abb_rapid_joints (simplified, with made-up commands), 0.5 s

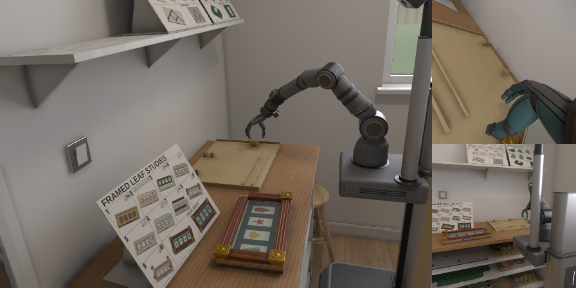R joints 0 35 -30 91 62 42 -77, 571 -133 100, 0 0 -100, 97 24 0, 54, tips 13 6 104, 18 72 105, 3 73 105. Torso joints 558. Base. Camera 192 1463 702, 33 -87 -36, -94 -32 -7
MoveAbsJ [-0.4,34.7,-30.2,90.8,61.9,42.2,-76.8], v10, fine, tool0;
g_MoveTo 53.6;
Set_thumb [12.6,6.1,104.5];
Set_index [17.7,72.1,105.1];
Set_middle [3.4,72.5,105.2];
Set_torso [557.7];
Set_base [0.0,0.0,0.0];

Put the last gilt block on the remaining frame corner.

MoveAbsJ [8.7,49.4,-32.0,72.1,62.9,42.5,-65.0], v200, fine, tool0;
g_MoveTo 54.6;
Set_thumb [12.8,5.6,104.4];
Set_index [17.6,72.9,105.1];
Set_middle [3.5,72.5,105.4];
Set_base [0.0,-0.2,0.0];
